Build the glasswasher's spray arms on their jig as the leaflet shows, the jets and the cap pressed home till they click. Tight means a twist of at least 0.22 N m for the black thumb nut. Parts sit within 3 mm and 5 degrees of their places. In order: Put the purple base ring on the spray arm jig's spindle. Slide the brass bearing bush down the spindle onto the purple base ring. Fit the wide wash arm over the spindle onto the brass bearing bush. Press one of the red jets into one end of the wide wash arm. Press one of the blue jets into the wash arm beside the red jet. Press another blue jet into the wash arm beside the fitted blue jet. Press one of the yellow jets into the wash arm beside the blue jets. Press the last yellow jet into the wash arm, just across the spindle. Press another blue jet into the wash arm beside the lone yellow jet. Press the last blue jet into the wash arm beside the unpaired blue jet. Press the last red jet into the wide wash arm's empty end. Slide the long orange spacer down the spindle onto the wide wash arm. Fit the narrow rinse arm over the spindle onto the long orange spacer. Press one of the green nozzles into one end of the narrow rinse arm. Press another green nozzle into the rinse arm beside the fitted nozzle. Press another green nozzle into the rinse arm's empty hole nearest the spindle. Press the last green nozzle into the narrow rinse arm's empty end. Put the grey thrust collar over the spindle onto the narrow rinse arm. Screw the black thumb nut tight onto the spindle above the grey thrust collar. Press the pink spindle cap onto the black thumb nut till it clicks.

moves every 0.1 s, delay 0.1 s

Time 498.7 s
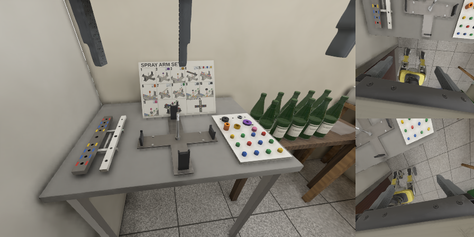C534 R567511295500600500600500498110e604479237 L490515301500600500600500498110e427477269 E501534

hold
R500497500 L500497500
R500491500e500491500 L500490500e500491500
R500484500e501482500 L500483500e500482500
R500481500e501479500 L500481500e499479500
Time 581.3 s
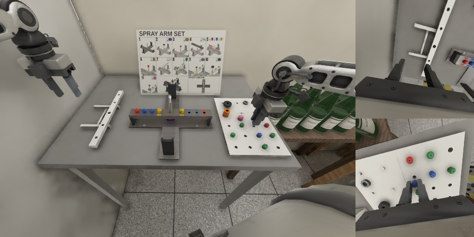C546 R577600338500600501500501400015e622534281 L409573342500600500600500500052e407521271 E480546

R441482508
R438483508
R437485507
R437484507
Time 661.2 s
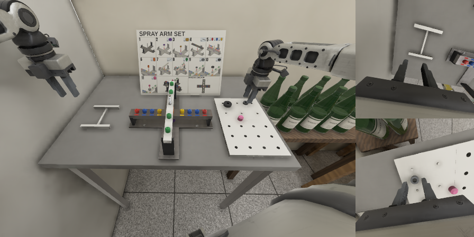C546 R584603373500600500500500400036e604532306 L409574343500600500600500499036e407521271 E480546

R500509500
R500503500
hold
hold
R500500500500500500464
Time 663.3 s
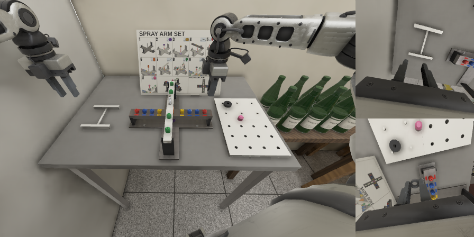C546 R532581357500600501500501400021e592522313 L409574343500600500600500499036e407521271 E480546

R443477483
R444478483
R447479483
R455482486
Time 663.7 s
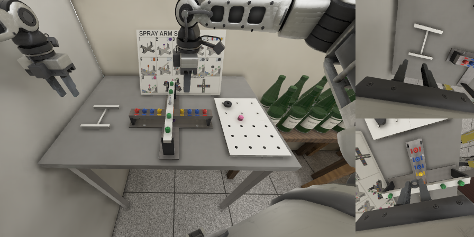C546 R508571349500600500500500400021e576516319 L409573343500600500600500499036e407521271 E480546

R468487490
R482493494
hold
R499500500
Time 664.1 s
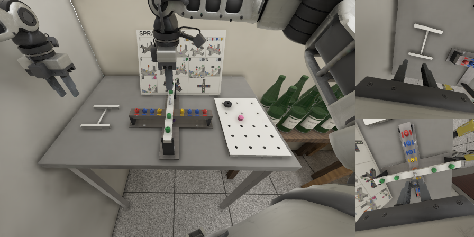C546 R496566345500600500500500400021e564513321 L409573343500600500600500499036e407521271 E480546

hold
hold
R500509500
R500518501e501504501
R500521501
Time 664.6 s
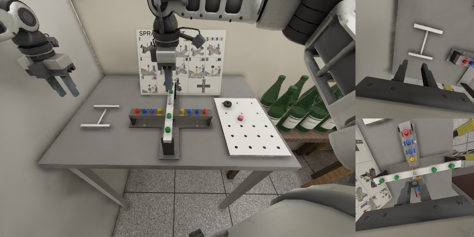C546 R496567345500600500500500400021e564513321 L409573343500600500600500499036e407521271 E480546

R500519500
R500521499
R500522500
R500520501
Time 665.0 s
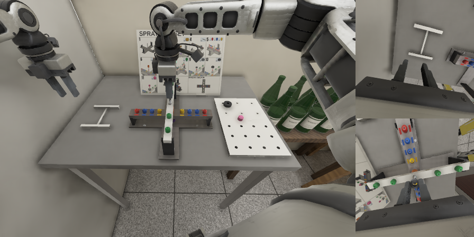C546 R496576345500600500500500400021e564517322 L409574343500600500600500499036e407521271 E480546

R500517500
R500512500
R500508500
R500504500
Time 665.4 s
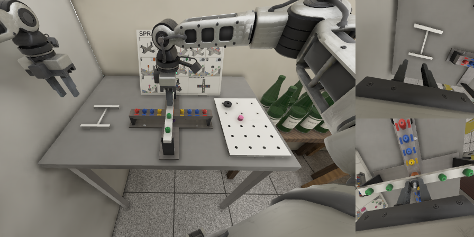C546 R496584345500600500500500400021e564520323 L409574343500600500600500499036e407521271 E480546

hold
hold
R500500500
R500501500
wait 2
R500501500500500500527
hold
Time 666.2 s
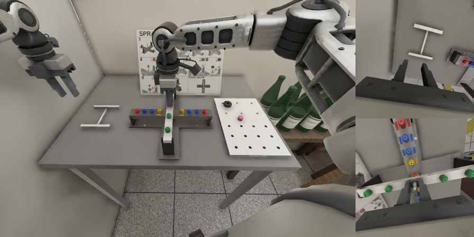C546 R496585345500600500500500400021e564521323 L409574343500600500600500499036e407521271 E480546

hold
hold
R501494500
R502484500
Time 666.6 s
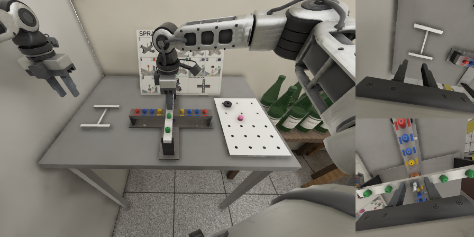C546 R496585345500600500500500400048e564521323 L409574343500600500600500499036e407521271 E480546

R514485505500501500500
R534498512
R551510518500502500500
R557516520499503500500
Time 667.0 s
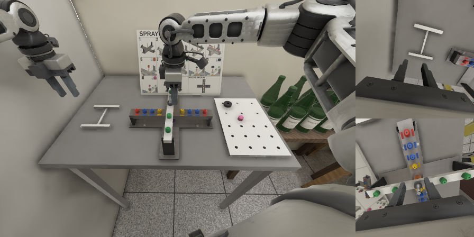C546 R503581348500600501499501400048e570519322 L410574343500600500600500499036e407521271 E480546

R558519520e538509488
R558520520500502500500e536509486
R558518520500503500500e533510485
R558518520500503500500e528511486
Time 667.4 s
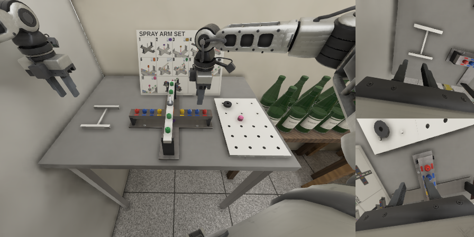C546 R530590358499600500495500400048e590525315 L409574343500600500600500499036e407521271 E480546

R556518520e523509487
R554518519500502499500e518509489
R545515516e513506491
R533511511500501500500
